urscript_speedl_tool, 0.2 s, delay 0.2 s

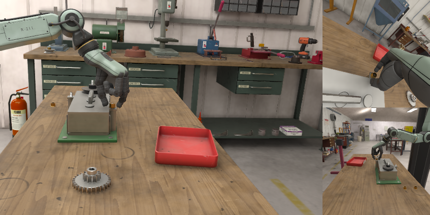R -139 260 990, -1 100 0, 99 1 -16, 12, tips 19 34 148, 21 79 150, 8 52 89, -14 48 79. Base. Camera 364, 1 26 96, 100 -6 0

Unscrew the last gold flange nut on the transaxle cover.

speedl(in_tool([0.000, 0.000, 0.000, -0.02, -0.01, 1.40]), a=5)
rq_move(227)
set_thumb([0.000, 0.000, 0.000])
set_index([0.000, 0.000, 0.000])
set_middle([0.000, 0.000, 0.000])
set_ring([0.000, 0.000, 0.000])
set_base([0.000, 0.000, 0.00])
